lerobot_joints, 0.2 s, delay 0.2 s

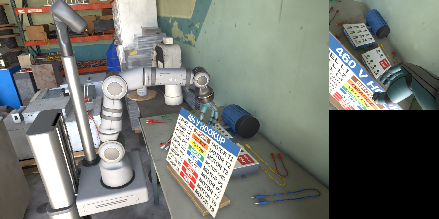R joints 6 3 -1 93 7 67 -21, 453 -22 305, -32 -7 -95, 92 20 -33, 27, tips 13 19 105, 18 59 105, 4 59 105. Torso joints 585. Base. Camera 112 -825 764, 19 89 -41, 97 -23 -6
{"j1.pos": 5.9, "j2.pos": 3.3, "j3.pos": -1.2, "j4.pos": 92.6, "j5.pos": 6.7, "j6.pos": 67.4, "j7.pos": -21.1, "grip.pos": 34, "thumb_x.pos": 12.9, "thumb_y.pos": 19.1, "thumb_z.pos": 104.6, "index_x.pos": 17.5, "index_y.pos": 58.5, "index_z.pos": 105.4, "middle_x.pos": 3.6, "middle_y.pos": 59.4, "middle_z.pos": 105.1, "t1.pos": 584.6, "forward.pos": 0.0, "left.pos": 0.0, "turn_left.pos": 0.0}

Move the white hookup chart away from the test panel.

{"j1.pos": 6.1, "j2.pos": 2.0, "j3.pos": -1.3, "j4.pos": 97.2, "j5.pos": 7.0, "j6.pos": 64.0, "j7.pos": -21.8, "grip.pos": 24, "thumb_x.pos": 12.4, "thumb_y.pos": 20.3, "thumb_z.pos": 103.8, "index_x.pos": 17.5, "index_y.pos": 58.3, "index_z.pos": 104.9, "middle_x.pos": 3.6, "middle_y.pos": 58.3, "middle_z.pos": 105.1, "t1.pos": 584.6, "forward.pos": 0.1, "left.pos": 0.0, "turn_left.pos": 0.0}
